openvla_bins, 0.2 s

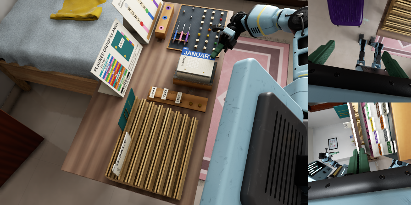R 257 -202 1103, -63 76 -17, 13 31 94, 2. L 22 345 553, 9 44 90, 28 -87 40, 110. Base. Camera 1036, -9 -44 -89

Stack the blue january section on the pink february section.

129 130 132 128 128 128 0 128 128 128 128 128 128 255 128 128 128
